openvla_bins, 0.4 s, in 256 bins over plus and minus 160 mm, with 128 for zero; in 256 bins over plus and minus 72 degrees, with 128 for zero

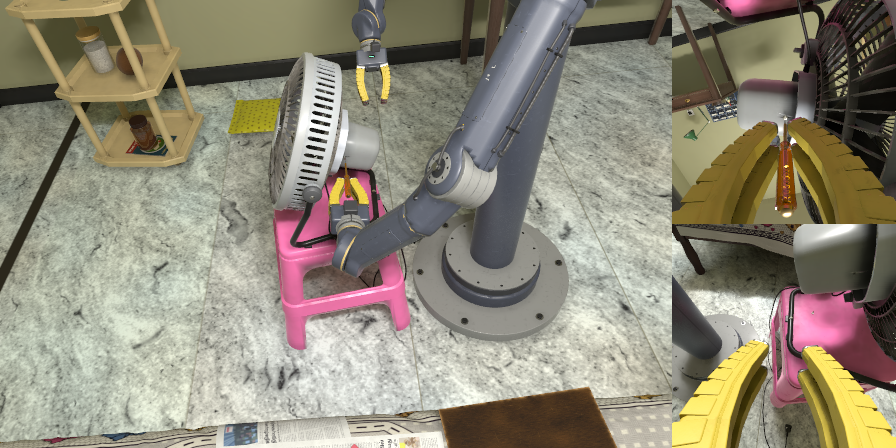R 117 -369 1563, 8 100 -3, -100 8 6, 35. L 27 -101 1336, -4 -72 70, -100 0 -6, 9. Camera 1589, -10 -66 -74

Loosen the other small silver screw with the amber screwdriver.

128 128 128 128 128 128 78 127 128 127 127 121 134 0
